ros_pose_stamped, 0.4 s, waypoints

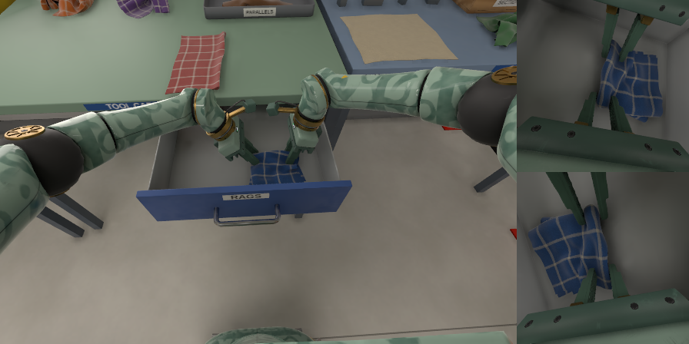R 584 -111 736, -6 22 -97, 100 2 -5, 24. L 586 -13 737, -4 -56 -83, -100 -2 5, 24. Base. Head -3 56. Camera 176 -4 1270, 56 -3 -83, -5 -100 0
right_pose: {position: {x: 0.5839, y: -0.1111, z: 0.7361}, orientation: {x: -0.698, y: -0.706, z: -0.060, w: 0.100}}
right_gripper: {position: 0.0238}
left_pose: {position: {x: 0.5865, y: -0.0133, z: 0.7370}, orientation: {x: 0.687, y: -0.665, z: 0.190, w: 0.222}}
left_gripper: {position: 0.0242}
base: {forward: 0.0000, left: 0.0000, turn_left: 0.000}
head: {pan: -0.053, tilt: 0.979}

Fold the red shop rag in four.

right_pose: {position: {x: 0.6134, y: -0.1090, z: 0.7552}, orientation: {x: -0.686, y: -0.714, z: -0.139, w: 0.016}}
left_pose: {position: {x: 0.6155, y: -0.0122, z: 0.7551}, orientation: {x: 0.662, y: -0.687, z: 0.262, w: 0.147}}
base: {forward: -0.0001, left: 0.0000, turn_left: 0.000}
